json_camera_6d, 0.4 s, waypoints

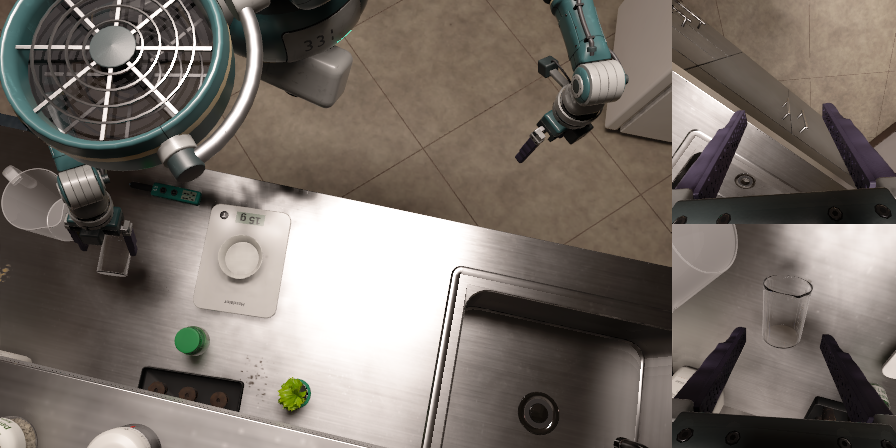R -435 44 1054, -18 45 88, 98 11 14, 79. L 377 -147 1010, 1 24 97, 84 -52 12, 80. Camera 1123, -1 -24 -97
{"right": {"position": [-0.435, 0.044, 1.054], "rotation": [0.035, -0.886, 0.461, 0.983, 0.113, 0.141], "gripper": 0.079}, "left": {"position": [0.377, -0.147, 1.010], "rotation": [-0.537, -0.818, 0.207, 0.844, -0.523, 0.122], "gripper": 0.080}}

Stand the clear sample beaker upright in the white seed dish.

{"right": {"position": [-0.447, 0.073, 1.112], "rotation": [0.053, -0.886, 0.460, 0.982, 0.131, 0.138], "gripper": 0.079}, "left": {"position": [0.377, -0.147, 1.010], "rotation": [-0.536, -0.818, 0.207, 0.844, -0.522, 0.122], "gripper": 0.080}}
